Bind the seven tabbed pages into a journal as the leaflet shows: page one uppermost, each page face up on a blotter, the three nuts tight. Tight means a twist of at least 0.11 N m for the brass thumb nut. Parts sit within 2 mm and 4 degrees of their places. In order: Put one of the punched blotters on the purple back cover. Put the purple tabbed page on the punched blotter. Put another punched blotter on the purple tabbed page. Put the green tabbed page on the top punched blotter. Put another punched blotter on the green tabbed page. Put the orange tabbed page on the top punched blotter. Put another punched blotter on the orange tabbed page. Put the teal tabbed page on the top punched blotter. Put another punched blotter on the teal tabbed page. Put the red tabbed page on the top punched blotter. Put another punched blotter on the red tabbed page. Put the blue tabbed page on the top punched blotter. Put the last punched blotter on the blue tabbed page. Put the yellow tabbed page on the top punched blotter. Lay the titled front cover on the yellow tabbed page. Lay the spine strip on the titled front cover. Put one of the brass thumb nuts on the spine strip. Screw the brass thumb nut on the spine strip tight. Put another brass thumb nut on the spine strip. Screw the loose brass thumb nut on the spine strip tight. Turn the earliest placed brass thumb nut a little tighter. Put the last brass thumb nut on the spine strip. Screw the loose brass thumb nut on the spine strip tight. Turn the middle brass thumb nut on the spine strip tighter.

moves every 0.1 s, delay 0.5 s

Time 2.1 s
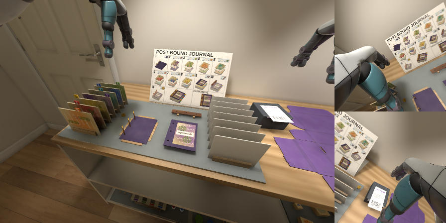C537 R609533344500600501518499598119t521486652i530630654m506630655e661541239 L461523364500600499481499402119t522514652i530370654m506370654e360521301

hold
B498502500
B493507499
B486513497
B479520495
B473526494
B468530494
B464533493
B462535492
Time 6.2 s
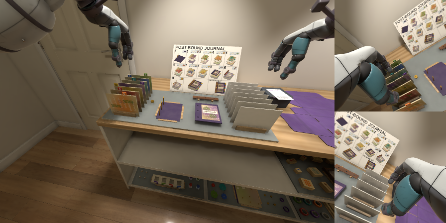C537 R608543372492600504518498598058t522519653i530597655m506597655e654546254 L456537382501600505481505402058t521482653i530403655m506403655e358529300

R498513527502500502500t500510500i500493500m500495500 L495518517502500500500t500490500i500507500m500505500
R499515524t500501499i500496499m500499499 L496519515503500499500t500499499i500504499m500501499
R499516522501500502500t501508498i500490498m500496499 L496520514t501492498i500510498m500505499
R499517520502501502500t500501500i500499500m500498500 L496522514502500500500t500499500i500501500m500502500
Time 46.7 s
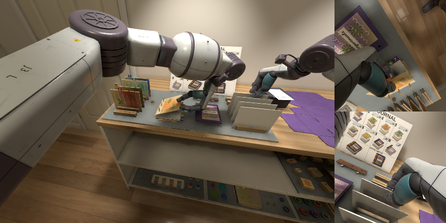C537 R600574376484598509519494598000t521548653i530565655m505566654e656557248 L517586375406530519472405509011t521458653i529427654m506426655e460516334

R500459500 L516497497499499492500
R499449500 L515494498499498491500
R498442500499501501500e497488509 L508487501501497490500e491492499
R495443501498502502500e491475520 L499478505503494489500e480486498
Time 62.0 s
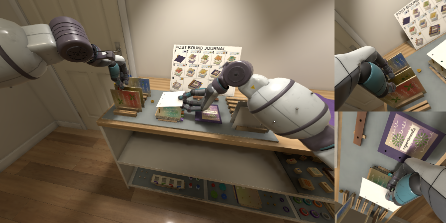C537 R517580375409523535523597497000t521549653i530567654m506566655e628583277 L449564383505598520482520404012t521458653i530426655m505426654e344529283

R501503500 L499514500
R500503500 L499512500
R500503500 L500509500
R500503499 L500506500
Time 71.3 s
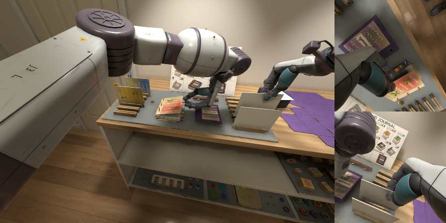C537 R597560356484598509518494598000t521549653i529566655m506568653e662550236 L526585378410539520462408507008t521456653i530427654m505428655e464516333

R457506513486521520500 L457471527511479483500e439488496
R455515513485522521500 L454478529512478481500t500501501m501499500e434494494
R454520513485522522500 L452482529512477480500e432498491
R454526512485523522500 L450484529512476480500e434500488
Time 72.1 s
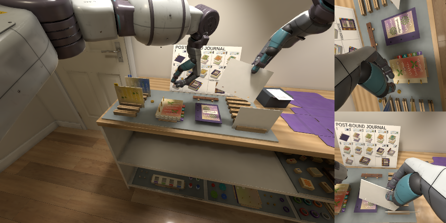C537 R575539361452588498547527584000t521549653i529566655m506568653e651542260 L509564391429570499434433467012t521458653i529426654m505426655e431505331

R452542510485523523500 L449497528513476481500e446515477
R452541509485523523500 L450505526513476481500e449518476
R455539508486522521500 L455513524512478482500e455520477
R458536508487520519500 L460519520510481484500
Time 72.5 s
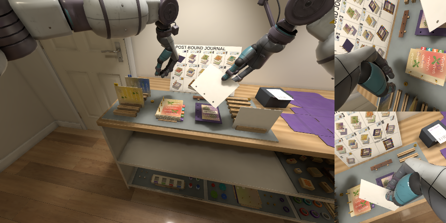C537 R554551366426567501556561556000t521549653i529566655m506568653e644551270 L489558403454589492436461434013t521459654i529426654m506425655e404506325

R466529506490516516500 L470520515508485488500
R476521504493512512500 L479516511506490492500
R487511502496507507500 L489509506503494496500
R495504501498503503500
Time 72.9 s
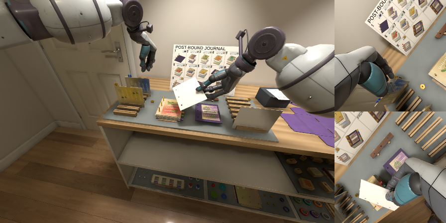C537 R533567371411542516545587522000t521549653i529566655m506568653e637566275 L470557415483599498458491410013t521459654i529426654m506425655e382512316

L500501500
hold
hold
R500500500
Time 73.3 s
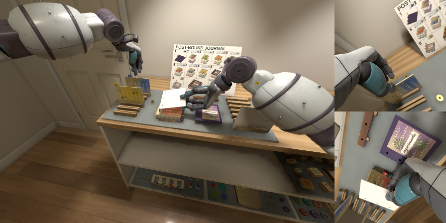C537 R518579374409525533526597499000t521549653i529566655m506568653e631579277 L457564422501600508479508403013t521459654i529426654m506425655e370520309

R499500500 L500501500
R496499500497502496500 L500502500
R493499501494504492500 L500504500501500500500
R494501501495503493500 L499507500
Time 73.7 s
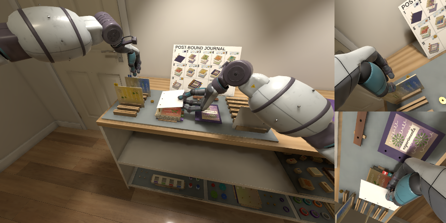C537 R517580375409523535523597496000t521549653i529566655m506568653e630580277 L456565423502600509481509402013t521459654i529426654m506425655e369521309

R496505500 L499511500
R500505500 L500514500
R501504500 L501514500e499503500
R501503501 L500514500e499501499
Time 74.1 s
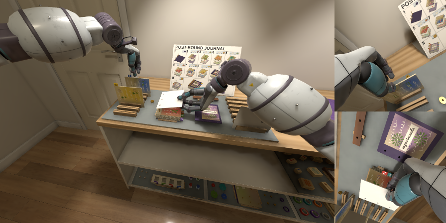C537 R516580375411527536526596493000t521549653i529566655m506568653e629579278 L456565423502600509481509402013t521459654i529426654m506425655e369521309

R500502501 L500512500
R500504499 L500510500
R500502498 L500505500
R500504498
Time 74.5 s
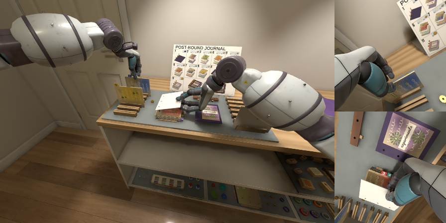C537 R515582375413532536530595490000t521549653i529566655m506568653e627577281 L456570423502600509481510402013t521459654i529426654m506425655e368523309

R500504500
R500503501
hold
hold
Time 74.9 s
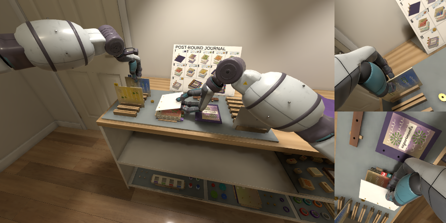C537 R515583375413532536531595490000t521549653i529566655m506568653e627577281 L456575423502600509481510402013t521459654i529426654m506425655e368524309

hold
Lt501498500m500501500
Rt500505499i500496499m500499500 Lt501495500i500503501m500505500
Rt500499500i500501500m500501500 Lt500494500i500504501m500506500
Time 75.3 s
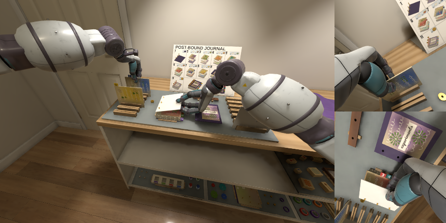C537 R515584375413532536531595490000t521549653i529566655m506568653e627578281 L456575423502600510481510402013t521459654i529426654m506425655e368524309

Lt500494500i500505500m500506500
Lt500494499i500507499m500506499
Rt500499500i500501500m500501500 Lt500497499i500504499m500502499
Ri500502500m500502500 Lt501493497i500505498m500502498
Rt500495500i500507500m500505500 Lt501488496i500507497m500503498
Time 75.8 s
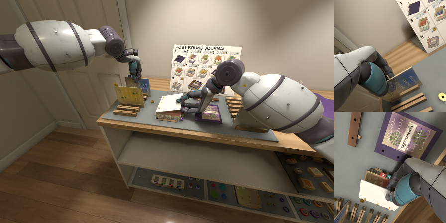C537 R515584375413532536531595490000t521548653i529566655m506568654e627578281 L456575423502600510481510402008t521456654i529427655m506428655e368524309

Lt501487495i500508497m500504498
Lt501488496
Rm500502501
R502500500t501499500 L500498500
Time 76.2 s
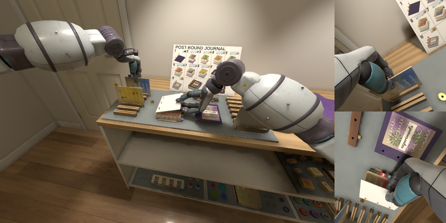C537 R515584375413532536531595490002t521547653i529568655m506570654e627578281 L456575423502600510481510402000t521453654i529432655m506432655e368524309

R504500499500500499500 L500495500
R509500498499500496500 L500487500
R513499497499500494500 L501478500
R518497497499499493500 L500466500
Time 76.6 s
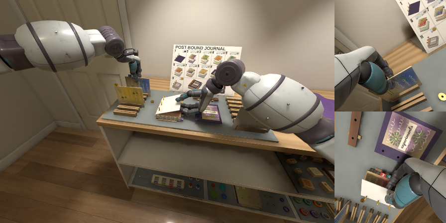C537 R515584375413532536531595490012t521542653i529574655m506574654e627578281 L456575423502600510481510402000t521451653i530433654m506432654e368524309

R521495496499499491500 L500455500e504481499
R526489494501496489500 L501447499e506476499
R530482492504492487500m500499500 L502443498499501501500e509477501
R536473490506487486500 L506449496497504504500e514477504
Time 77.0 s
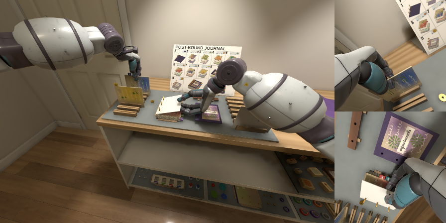C537 R518585375414535536534593489013t521542653i529575655m506575655e628577280 L456571423502600510481510402000t521451653i530433654m506432654e368523309

R540463489509482484500 L514458493495507507500
R543460487511478483500 L523474487492511512500
R544462485512477482500 L531488483489516516500
R545468484512476481500e522471477 L538500480487520519500
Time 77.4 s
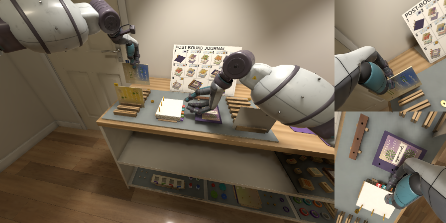C537 R528582372418547533547588492013t522542653i529575655m506575655e631571279 L456552423502600510481510402000t521451653i530433654m506432654e369516308

R546475484512475481500e524475471 L542506477486521521500
R547482484513474480500 L543508475485522523500
R548488483513474480500 L543509474485522523500e558485520
R547491482513474480500 L543511475484522522500e561487518
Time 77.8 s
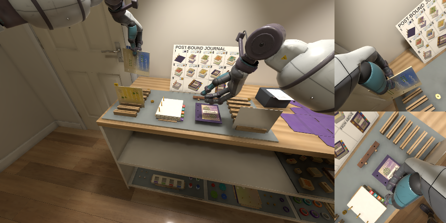C537 R545568367424562519565574519013t522542653i529575655m506574655e639559275 L462537418490600501468498405000t521451653i530433654m506432654e377508312

R547492481513474481500 L543512475484522522500e561491515
R547496481514474481500 L542518474485522522500e561497515
R547502480514474481500 L541525473486521522500e558504513
R545509481513475481500 L539535474486520521500e557509512
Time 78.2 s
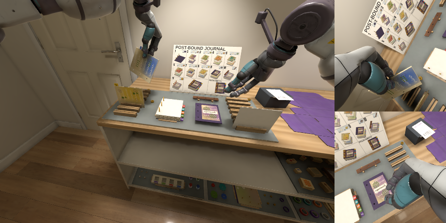C537 R565559359440579507569547555012t522542653i529575655m506574655e649549263 L477539408460591490446467422000t521451653i530433654m506432654e396501320

R541514483512478483500 L538543475486520520500e556514511
R533515487509482487500 L536549476486520520500e554519509
R523513490507487491500 L536551476486519520500e556524507
R514508494504492495500 L533549477488517518500e551526505
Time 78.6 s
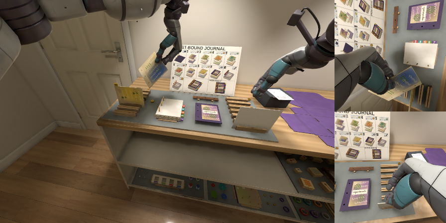C537 R586557352463593506551515585012t522542653i529575655m506574655e659546245 L493545397430571490441436451000t521451653i530433654m506432654e421497327

R506504497502497498500 L528543479490515515500e543524503
L520531484492512511500e534517501
L513521489494508508500
L507512494497504504500
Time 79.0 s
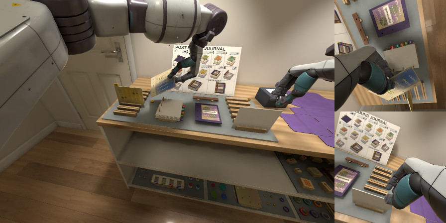C537 R602563345482598512524493597012t522542653i529575655m506574655e665546222 L508561387412547502454413482000t521451653i530433654m506432654e443502331

hold
L501501500
hold
hold
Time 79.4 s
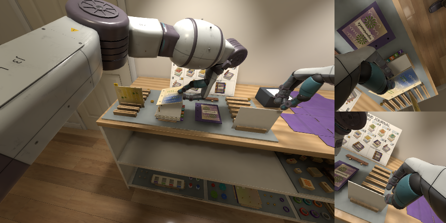C537 R605564344485598514519489598012t522542653i529575655m506574655e666546216 L518577380406529515471404503000t521451653i530433654m506432654e462512333

R498500501 L497503500500500499500
R494501501 L491508501500501496500
R489503502 L490510501500501496500
R483506503 L493508501
R481508504 L499506500
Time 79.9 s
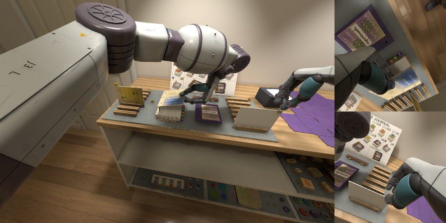C537 R605564344485598514519489597012t522542653i529575655m506574655e667546216 L520579379405527517473404505000t521451653i530433654m506432654e465514333

R483511504 L500505500
R488512502 L500504500
R493512501 L500503501
R497511500 L500502500
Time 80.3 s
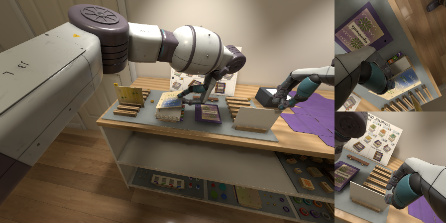C537 R602565345485598514519489597012t522542653i529575655m506574655e666547218 L517581379407531518470405505000t521451653i530433654m506432654e461514334

R499511500 L501502499
R500509500 L500503499
R500506500 L500504500
L500503500
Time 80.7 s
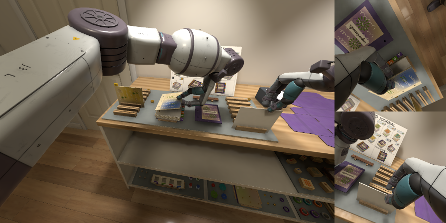C537 R595569346485598514519489598012t522542653i529575655m506574655e665549222 L517584379407531518470405505000t521451653i530433654m506432654e460516334

L500502500
R501500500
hold
Ri500498500m500499500 Lt501489496
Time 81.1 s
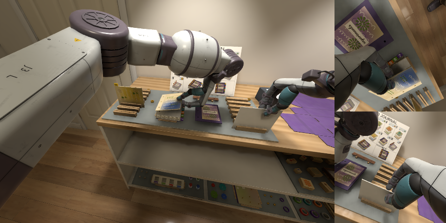C537 R595573346485598514519489598012t522542653i529575655m506574655e665550222 L517585379407531518470405505000t521451653i530433654m506432654e460517334

Rt500503501i500495500m500496500 Lt500495499i500504499m500502500
Rt500504501i500493500m500495500 Lt500501500i500499500m500499500
Rt500505500i500493499m500495500
Rt500507499i500494499m500494499 Li500499500
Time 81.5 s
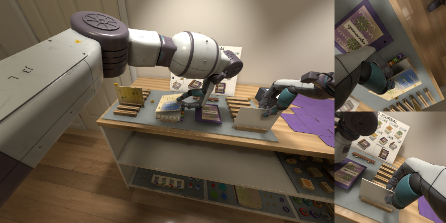C537 R595574346485598514519489598012t522542653i529575655m506574655e665550222 L517586379407531518470405505000t521451653i530433654m506432654e460517334

Rt500506500m500495500 Lt500500499i500499500m500499500
Rt500504498i500497499m500500499 Lt500501500i500498500m500498500
Rt501508497i500494498m500499499 Lt500505500i500495500m500495500
Rt501513495i500491497m500497498 Li500495500
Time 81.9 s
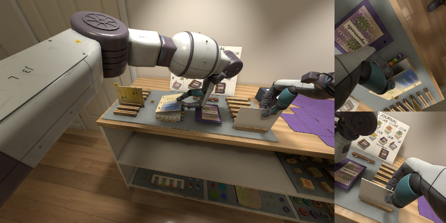C537 R595574346485598514519489598007t522544654i529571655m506571655e665550222 L517586379407531518470405505000t521452653i530432655m506432655e460517334

Rt501512496i500492497
Rt501512496i500491497 Lt500502500i500499500
R500498500 L502500500500500499500
R500494500 L505500499499500498500
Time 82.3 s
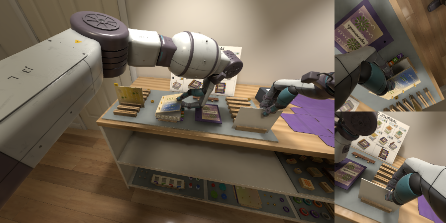C537 R595574346485598514519489598000t522547654i529567655m506567655e665550222 L517586379407531518470405505003t521453653i530430655m506430654e460517334

R500486500 L509499499499500496500m500499500
R500476500 L513499498499500495500e503498499
R499464500e499489509 L515497497499500493500e502497499
R500453500e497485514 L517495497499499491500e500499499
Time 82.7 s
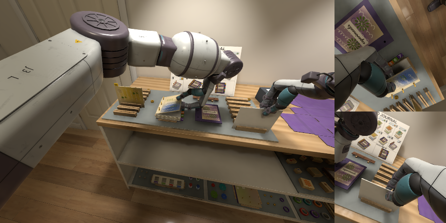C537 R595574346485598514519489597000t522548653i530566655m506567654e665550222 L517586379407531518470405505012t521458653i530425655m506426654e460517334

R499444501499500501500e496483518 L511487499501497489500e491494500
R496443502498501502500e494483524 L501480500503494489500e482489499
R490451505497504504500 L486469504505490488500e466483500
R482463508494509508500 L473462507507485486500e450479498
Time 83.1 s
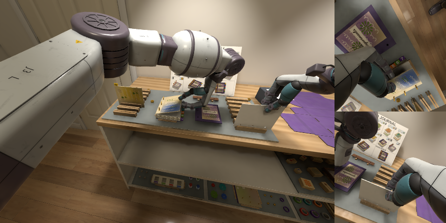C537 R595568346485598514519489597000t522548653i530565655m506567654e665549223 L520585378408536518465407506012t521458653i530426655m506425654e461517334

R472480512491514513500 L462461509509481484500e435480495
R463494516488518517500 L455466511511478482500e429484493
R457507519485520520500 L450474512512477481500e422491489
R455514520485522521500 L447479513513475480500e420494484
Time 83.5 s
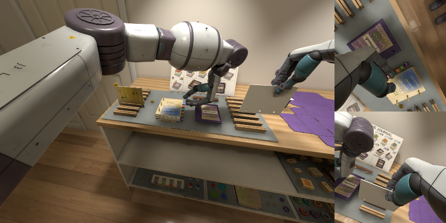C537 R594547346483598513520491597000t522548653i530565655m506567654e664543230 L525581378413548514452412503013t521458653i530426655m506425654e458515334

R455522519484523522500 L445484512513474480500e420499479
R455527518485523522500 L445484511513474479500e421503474
R455533517485522522500 L445485510513475479500
R455538517485522522500 L445486510513475480500
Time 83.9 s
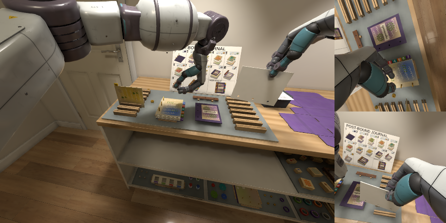C537 R583537351467594506538507592000t521548653i530565655m505567654e658539246 L512567381424565501436426478013t521458653i530426655m506425654e433507332

R454540517485523523500 L445492510513474480500e430517462
R454541517485523523500 L445499510514474480500e435521460
R454542516485523523500 L447508509513476481500e441524459
R453541516485523522500 L451516507512477482500e448528460
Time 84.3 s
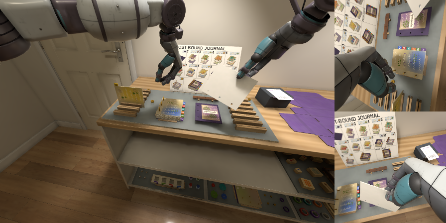C537 R563544358440580501557542571000t521548653i530565655m505567654e650543262 L491560385448585491433454441013t521458653i530426655m506425654e400506323

R455539514486521521500 L459520505510481485500e460526466
R460535513487519519500 L469519504508486489500e470520472
R469528510490516516500t502512496i499491496m501496498 L482513503505491493500
R478520507493511511500
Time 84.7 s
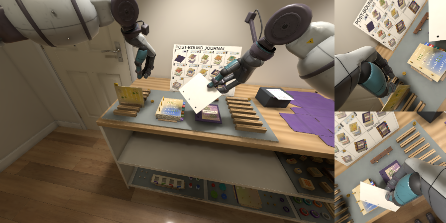C537 R542559366418557509556574539000t521548653i530565655m505567654e642555271 L469556390479598496452486413013t521458653i530426655m506425654e370512308

R488511504496506507500
R496504502 L501500499
hold
hold
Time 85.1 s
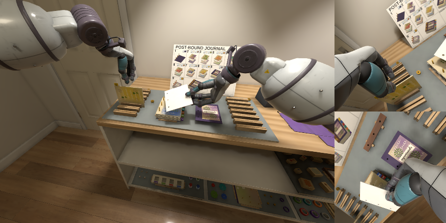C537 R523575372410534526537593506000t521548653i530565655m505567654e634569277 L452563393501600508478508403013t521458653i530426655m506425654e353523294

R500500499500501499500
R499499499498505497500 L500502501
R497498498496509496500 L500504501
R496500499496507497500 L500507500
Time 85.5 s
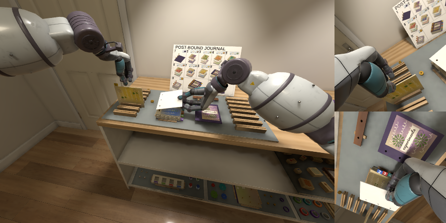C537 R517580375410526534526597496000t522548653i530565654m506567654e631575278 L451565393503600510481510402013t521458653i530426655m506425654e351524292

R498505499 L499511500
R500506500 L500514501
R501505500 L500515501
R500503501t503512497 L500513500
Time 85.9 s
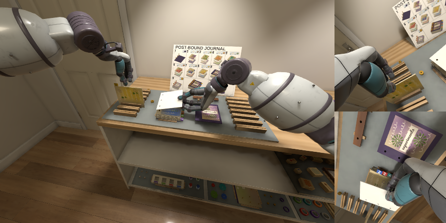C537 R517580375411528536527596494000t522549653i530565654m506567654e631574279 L450565393503600509481510402013t521458653i530426655m506425654e351524292

R500503501 L499512499
R500503499 L500508500
R500503498 L500506500
R500503499
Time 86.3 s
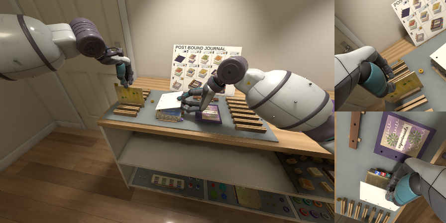C537 R516581375414531541529595489000t522548653i530565654m506567654e630573280 L450569393503600509481510402013t521458653i530426655m506425654e351526292

R500504500
R500503501
hold
R500500500
